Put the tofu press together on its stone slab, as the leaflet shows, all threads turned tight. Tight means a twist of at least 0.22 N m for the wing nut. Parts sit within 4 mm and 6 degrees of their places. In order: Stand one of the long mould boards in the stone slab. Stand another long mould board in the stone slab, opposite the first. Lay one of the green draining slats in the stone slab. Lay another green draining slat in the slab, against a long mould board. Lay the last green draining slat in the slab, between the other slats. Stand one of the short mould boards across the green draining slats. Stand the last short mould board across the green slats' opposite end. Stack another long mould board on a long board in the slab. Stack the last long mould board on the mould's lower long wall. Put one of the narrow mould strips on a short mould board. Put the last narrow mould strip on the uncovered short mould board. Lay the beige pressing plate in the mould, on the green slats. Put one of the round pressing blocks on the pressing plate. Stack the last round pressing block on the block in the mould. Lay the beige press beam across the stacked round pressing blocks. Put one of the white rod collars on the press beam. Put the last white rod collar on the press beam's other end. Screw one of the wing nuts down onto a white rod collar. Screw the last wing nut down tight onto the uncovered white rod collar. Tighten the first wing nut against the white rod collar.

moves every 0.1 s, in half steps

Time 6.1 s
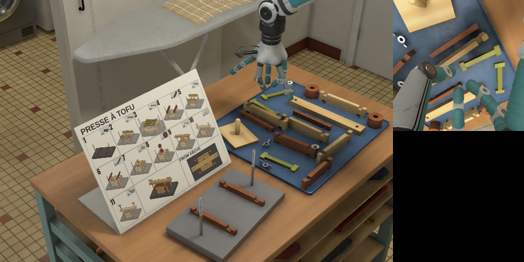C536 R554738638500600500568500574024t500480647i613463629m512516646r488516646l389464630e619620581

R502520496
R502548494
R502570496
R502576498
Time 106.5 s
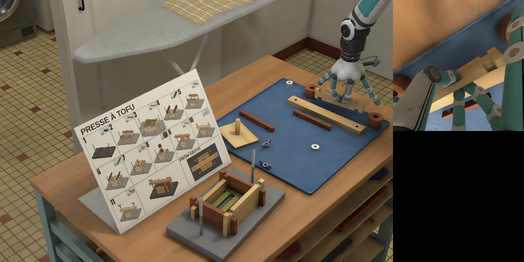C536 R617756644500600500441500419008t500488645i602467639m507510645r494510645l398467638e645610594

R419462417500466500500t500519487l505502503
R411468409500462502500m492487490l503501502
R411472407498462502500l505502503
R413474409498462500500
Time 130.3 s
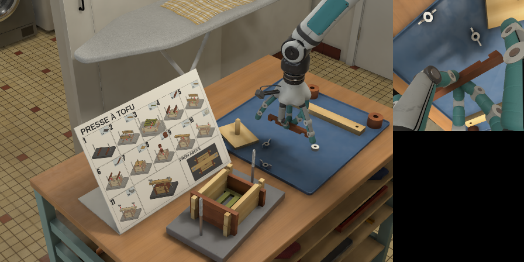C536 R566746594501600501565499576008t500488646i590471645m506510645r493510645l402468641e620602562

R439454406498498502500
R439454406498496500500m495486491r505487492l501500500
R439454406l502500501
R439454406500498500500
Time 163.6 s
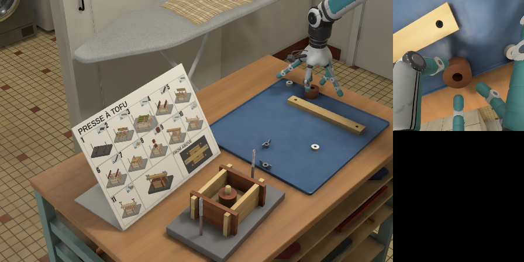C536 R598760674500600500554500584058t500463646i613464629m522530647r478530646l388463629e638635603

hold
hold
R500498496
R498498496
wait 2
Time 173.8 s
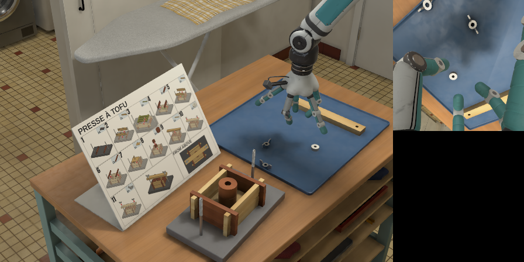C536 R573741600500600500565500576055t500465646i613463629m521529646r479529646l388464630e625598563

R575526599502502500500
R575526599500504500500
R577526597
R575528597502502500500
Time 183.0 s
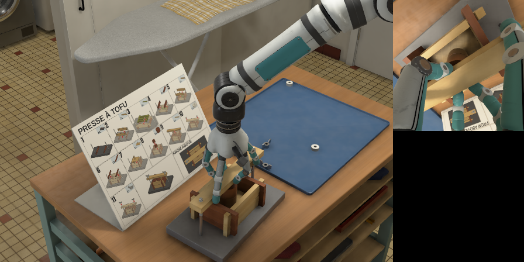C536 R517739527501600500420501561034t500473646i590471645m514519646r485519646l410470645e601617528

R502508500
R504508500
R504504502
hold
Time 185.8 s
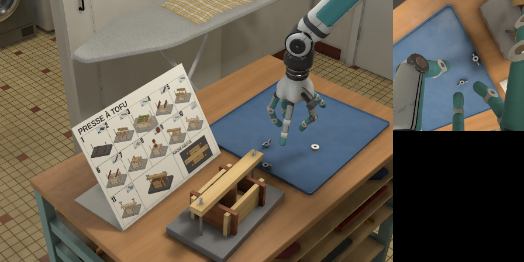C536 R566730575499600500421500562048t500468646i610464631m519526646r481526647l388464629e628590550

R595504591i503499497
R589524587
R579550577
R554584552
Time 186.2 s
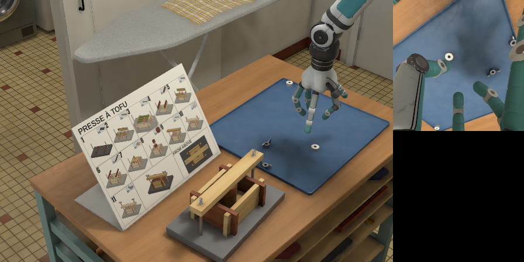C536 R583734592499600500421499562048t500468646i611464631m519526646r481526647l388464629e634590560

R529604527
R512602510
R504586502
R502566498
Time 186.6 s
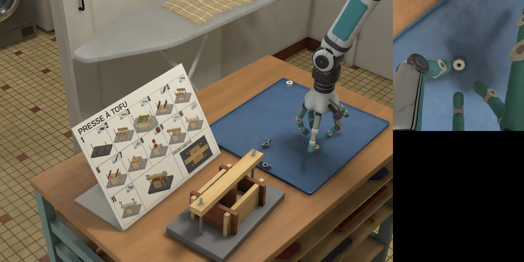C536 R589758598500600500421500562048t500468646i611464631m519526646r481526647l388464629e625603570

R502546498
R502522500
R502506500
R502500500500502500500
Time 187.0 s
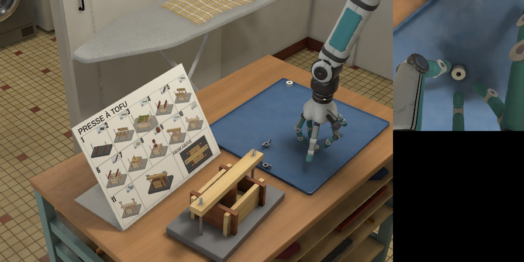C536 R589764597500600500421499562048t500468646i611464631m519526646r481526647l388464629e622608572

hold
R502498500
Rt500501500i502500498m499499500r502498499
Rt500504500m497497500r504495499
Rt500504500r503496500
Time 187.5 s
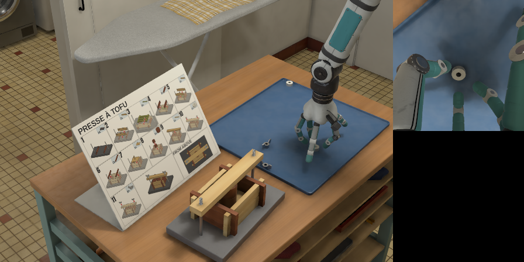C536 R589764597500600500422500562044t500470646i611464631m518525646r483524646l388464629e622608572

Rt500504500i502499498m497496500r503496500
Rt500502500m499498500r500500501
Rt500506498i501499498m497495498r503496498l501500501
Rt500501500i502499498m500499500r501499500l499500500
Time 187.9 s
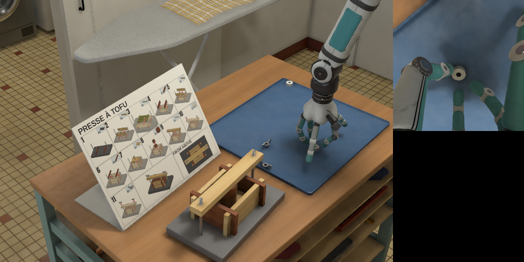C536 R589764597500600500422500562033t500476645i610464632m515521646r485520646l388464630e622608572

Rt500502499m499498499r502497498l500500501
Rt500508496i500500499m495494497r505493496l504501503
R502508500t500499501i502499498m501501501r500501501l501500500
R502518500t500503499i500500499m498498499r502498499l501500501
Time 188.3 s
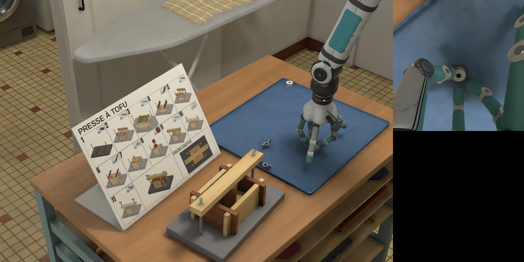C536 R589766597500600500422500562027t500478645i610464632m513518645r488517645l390464631e621609573

R502522500t500507497i499501501m496495497r504495497l504501503
R502518500t500497501i503499497m501501501r498503501l498499498
R502510500t500494503i504499496
Ri504499496
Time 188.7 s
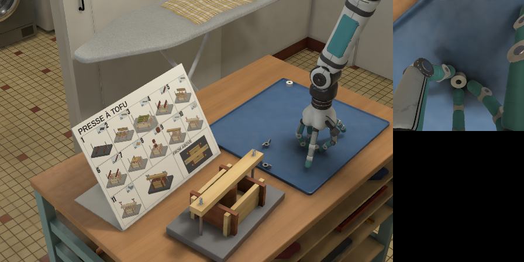C536 R589769597500600500422500562030t500476646i609465633m514519646r487519645l388463630e619612574

Ri504499496
Ri502499498m501501501r499501501
Rt500501501i504498496m500500501r500500501
Rt500504500m497497500r502497500
Rt500505500m497496500r503496500
Rt500506500m497496500r503496500
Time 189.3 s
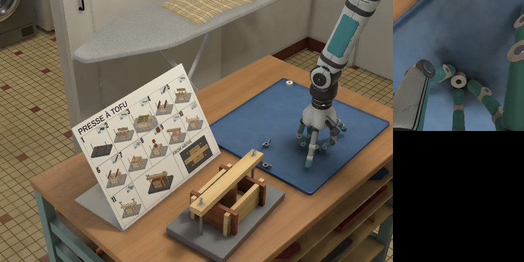C536 R589769597500600500422500562027t500479647i610464632m513518647r487518647l387463629e620612574

Rt500505500m497496500r503496500
Rt500502500m499498500r501498500
Rt500508495i502500498m495493496r505493496l502501502
Rt500516490i499501501m491487491r509488492l504501504
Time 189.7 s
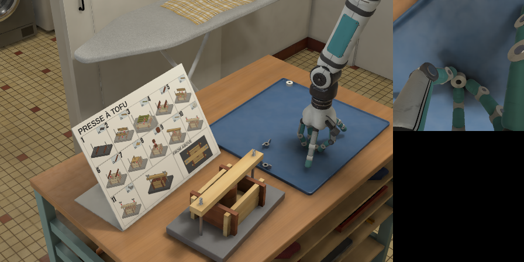C536 R589769597500600500422500562020t500483646i610464632m511515647r489515646l388463629e620612574

R502496500t500519488i496502504m489485489r510486490l506502505
R502476500i494502505l506502505
R502450500t500519488i495502504m489485489r511486489l506502505
R504422500i495501504m489484489r512486489l506502505
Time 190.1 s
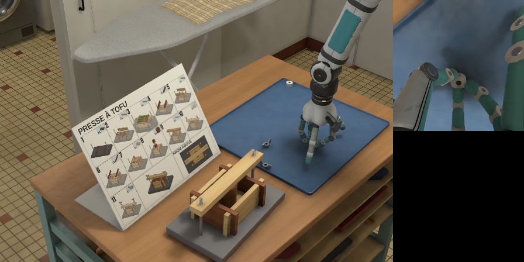C536 R588764598500600500422499562017t500484645i604466637m510514646r490513645l394465635e622608572

R504402500t500519487l506502504
R502386500t500520487i497501502m489484488r512486489l506502504
R498382496l506502504
R481396477498498498500l506502504
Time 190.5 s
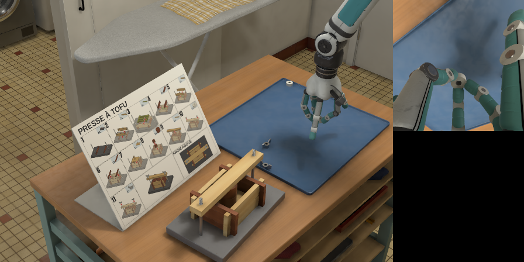C536 R588740597499600501422499562017t500485645i598468641m510514645r490513645l401468640e633592563

R460418455l507502504
R436454432l506502503
R423486415
R419498409l504502502
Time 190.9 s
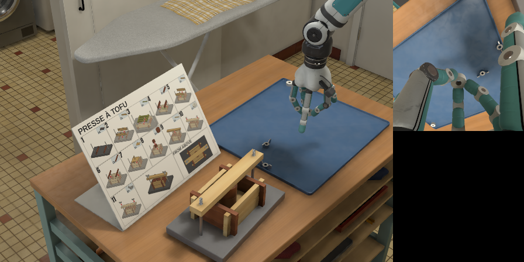C536 R575729583501600500421500562017t500485645i597469642m510514645r490513645l408470644e633588553

R417498409
R419498409
R419498411
R419500411
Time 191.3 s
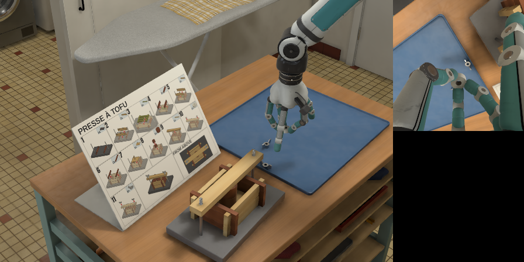C536 R556729563501600500421501562017t500485645i597469642m510514645r490513645l411471645e624592544

R419500411
R419498409498498502500
R419496409
R419496411
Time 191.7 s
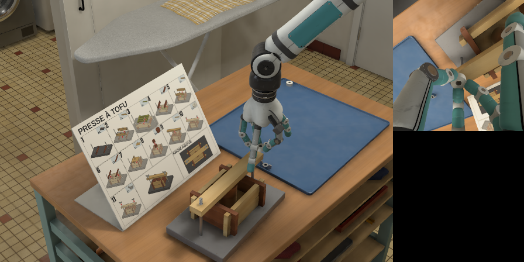C536 R537729543501600500421501561017t500485645i597469642m510514645r490513645l411471645e614599535

R419498411m488484488r513486488
R419498411
R419498411
R423498413
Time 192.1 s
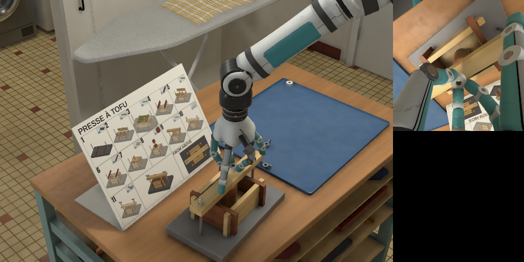C536 R518729523501600500421501561017t500485645i597469642m510514645r490513645l411471645e604611526

R429498418
R438498430
R450500442
R465506461500498502500
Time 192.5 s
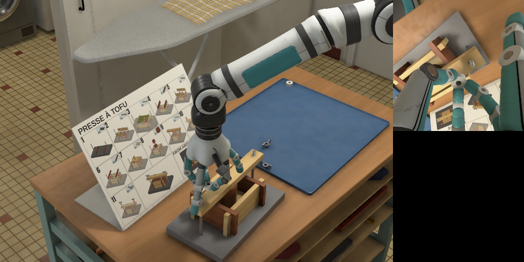C536 R503729507501600500421501561017t500485645i597469642m510514645r490513645l411471645e597626519

R479512475
R492508490
R500502498
hold
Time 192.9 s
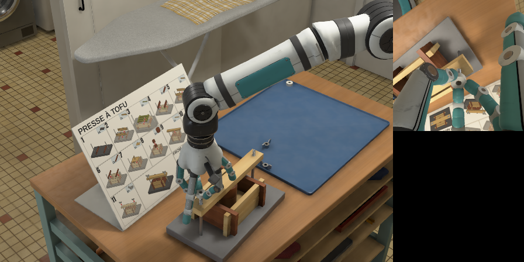C536 R500731503500600500420500561017t500485645i597469642m510514645r490513645l411471645e595632517

hold
R504498500
R502500498
R502504498
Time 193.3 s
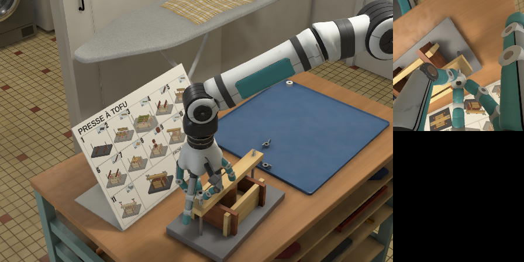C536 R500732503500600500420500561017t500485645i597469642m510514645r490513645l411471645e595633517

R504508500t500519488r513487489
R504508500
R504508500
R504508500
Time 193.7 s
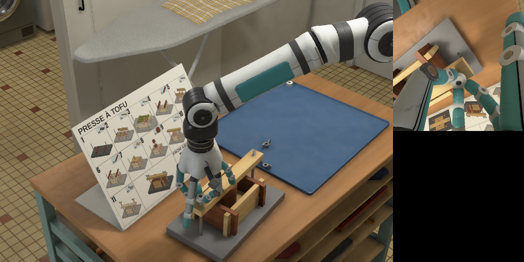C536 R500734503500600500420500561017t500485645i597469642m510514645r490514645l411471645e595634517

R502508500
R502508500
R504508500
R504508500
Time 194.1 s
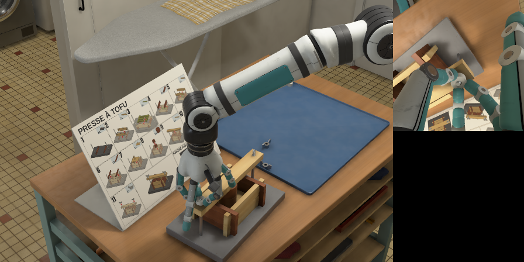C536 R500736503500600500420500561017t500485645i597469642m510514645r490514645l411471645e594635517

R504508500
R504504500
hold
hold
Rt500514492i502499499m491488492r510490493
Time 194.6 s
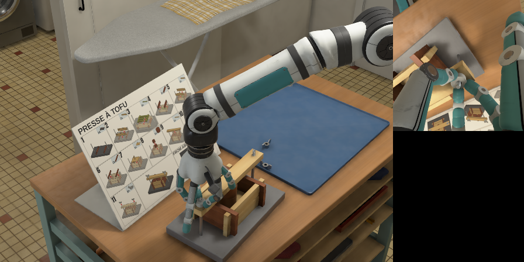C536 R500738503500600500420500560017t500485645i597469642m510514645r490514645l411471645e594636517

R502496502t500504498i501500500m497496498r503497498
Rt500499500m500501500r500501500
R504496500i499500501
R504496500t500500499m501501499r500501499
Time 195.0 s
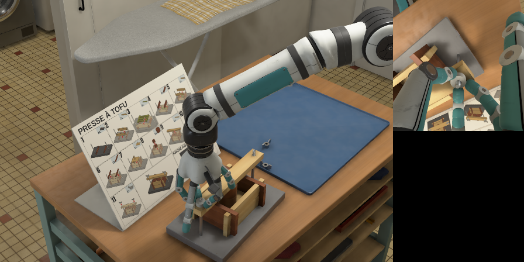C536 R500738503500600500420500560020t500482646i597469642m511515646r489514646l411471645e594636517

Rt500500499
R504494500t500497500i502500499m502502500r498503500l498499499
R504488502t500496500m503503500r498504500
R504470504m502503500
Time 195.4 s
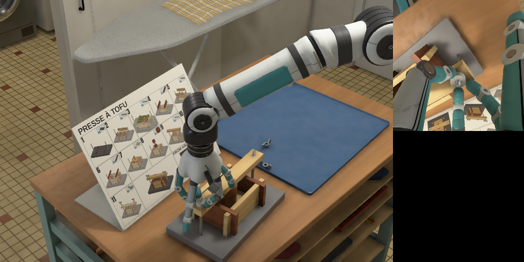C536 R500736503500600500420500560025t500480645i598468641m512517646r488517645l410471645e594635517

R508456512t500497501i507497495m502502501r498502501l489496494
R515448541500496500500t500498501m501502501l487496492
R522452573500492500500t500498501i510496492r499501501l487496492
R527466599500490500500t500498500i506498495l488496491
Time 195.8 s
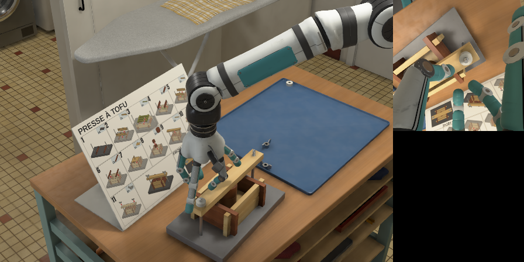C536 R502727512500600500419500558031t500477646i604466637m514519646r486519646l398467638e597626521

R532484613500490500500l490497492
R532494617500490500500t500499500i505499496
R532496617500488500500i506498495
R532496617500488500500r499501500l498499498
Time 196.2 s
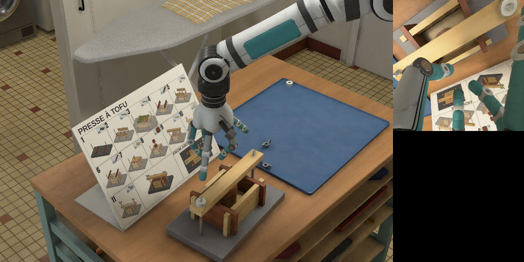C536 R509725537500600499414500551032t500475646i611464631m514520646r486519646l389464630e601617533

R534494617500488500500
R534496617502488500500
R532496619502488500500
R532496617502490500500
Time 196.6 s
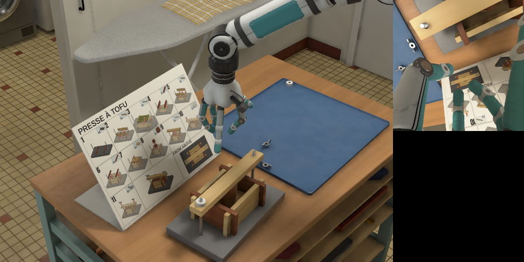C536 R515724563500600499409500542033t500475646i611464630m514520646r485520646l388463629e604614545

R532496617500490500500
R532496617500488500500
R534496619502488500500
R534496617502488500500
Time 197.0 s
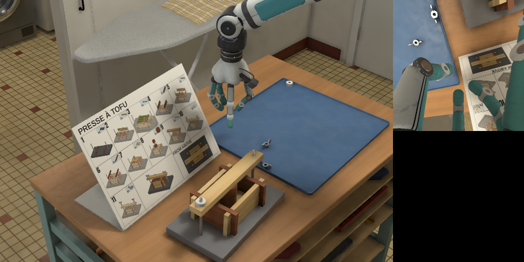C536 R522724590500600499406500534033t500475646i611464630m514520646r485520646l388463629e608615557

R532496615500488500500
R530496613500490500500
R528496607502490500500
R527498591502492500500
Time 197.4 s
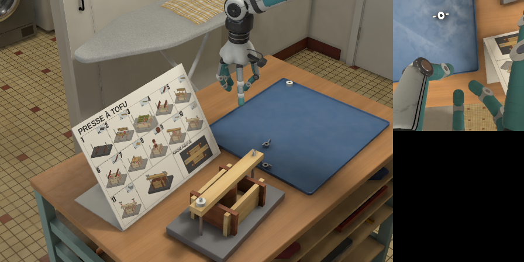C536 R528724615500600499403500526033t500475646i611464630m514520646r485520646l388463629e610620568

R523498575502494500500
R516496557502494500500
R513496540500496500500
R507496520
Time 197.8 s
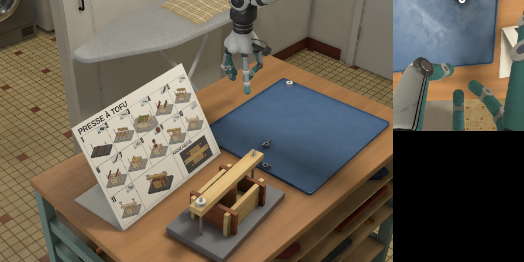C536 R532724627500600500402500522033t500475646i611464630m514520646r485520646l388463629e611625574

R506498506
hold
hold
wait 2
B500496495
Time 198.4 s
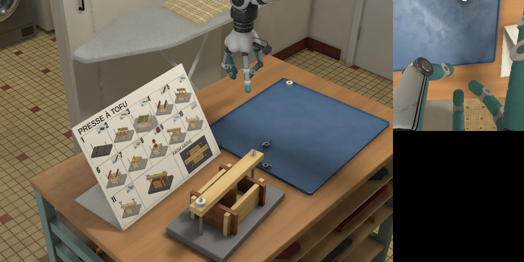C536 R532723629500600500402500522033t500475646i611464630m514520646r485520646l388463629e611625575

B498484482
B496469465
B494456451
B493449444
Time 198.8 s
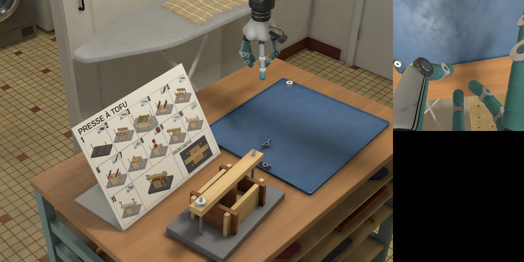C536 R552723653500600500405500531033t500475646i611464630m514520646r485520646l388463629e626625592

B492449443
R498498492 B493457450
B495469463
B498485481
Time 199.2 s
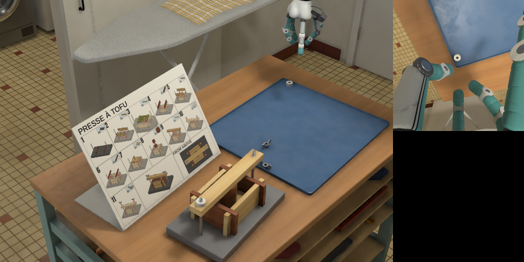C536 R588723687499600499411500545033t500475646i611464630m514520646r485520646l388463629e651625614

hold
hold
hold
hold
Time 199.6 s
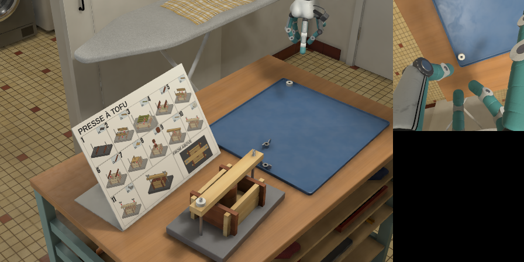C536 R588724687500600500411500546033t500475646i611464630m514520646r485520646l388463629e652625615

hold
hold
hold
hold
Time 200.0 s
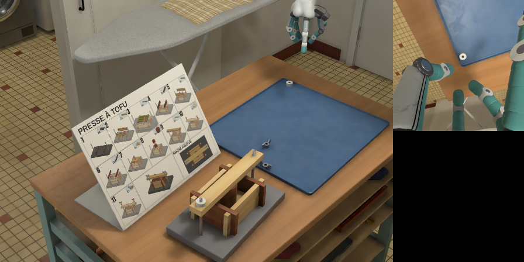C536 R589724687500600500411500546033t500475646i611464630m514520646r485520646l388463629e652625615

R502500498
R504510500e498518502
R504526500e500534502
R504540500e498546502
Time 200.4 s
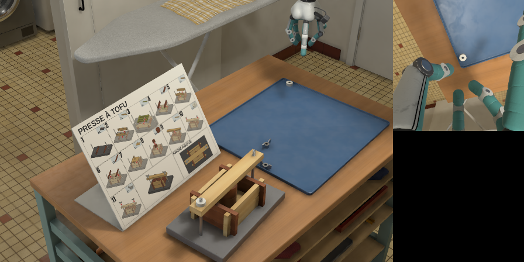C536 R589727687500600500411500546033t500475646i611464630m514520646r485520646l388463629e652628615

R502548498e498550502
R502548498e498550502
R504540500e498546502
R504530500e500540502
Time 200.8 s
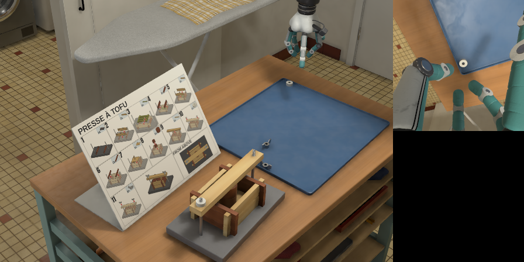C536 R589738687500600500411500546033t500475646i611464630m514520646r485520646l388463629e652638615

R504518500e500534500
R502506498
hold
hold
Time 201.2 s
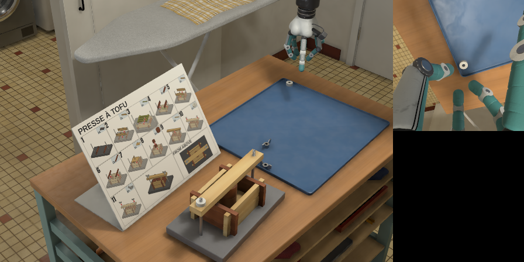C536 R589740687500600500411500546033t500475646i611464630m514520646r485520646l388463629e652642615

hold
hold
R494512508
R485530516
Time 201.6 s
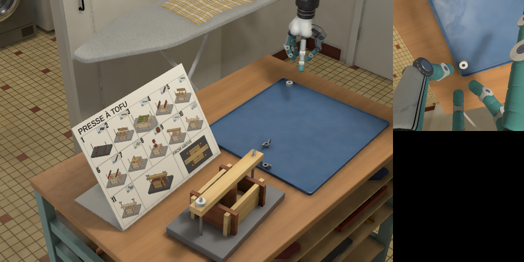C536 R588741688500600500411500546033t500475646i611464630m514520646r485520646l388463629e651644615

R479552521500498500500
R475566523
R483570515
R492564508
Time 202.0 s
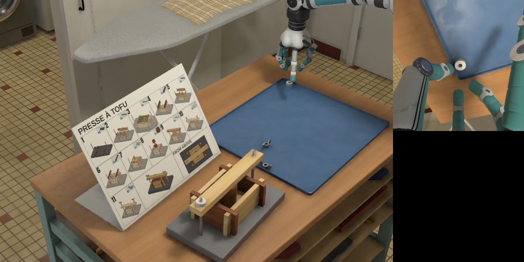C536 R583753692500600499411500545033t500475646i611464630m514520646r485520646l388463629e647662619

R498550502
R502538500
R504518500
hold
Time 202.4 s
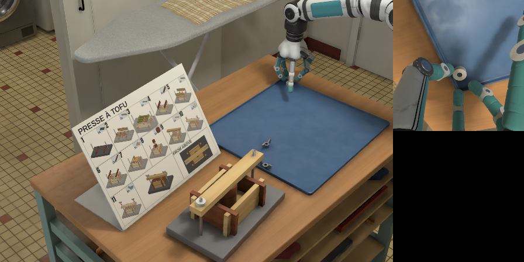C536 R582764693500600499411500545033t500475646i611464630m514520646r485520646l388463629e647670620

hold
R504498498
hold
R502500498
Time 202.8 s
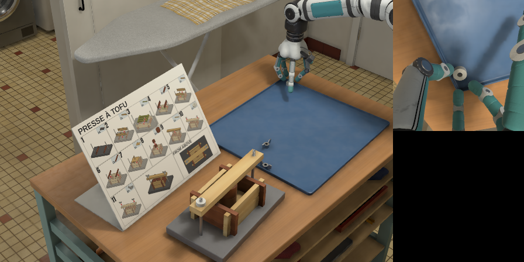C536 R582764693500600500411500545033t500475646i611464630m514520646r485520646l388463629e647670620

R500508498502498500500
R498518496
R500522496
R504520498
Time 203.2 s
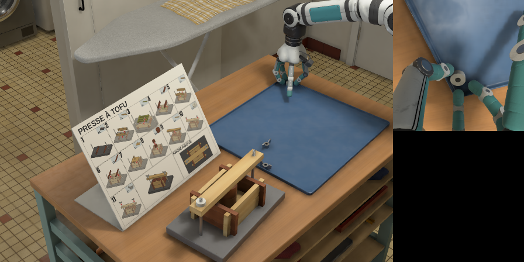C536 R581768693500600500410500544033t500475646i611464630m514520646r485520646l388463629e646673620

R504508500500500500500
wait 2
Rt500501500m500499500r501499500
Rt500504500m498496500r502497500
hold
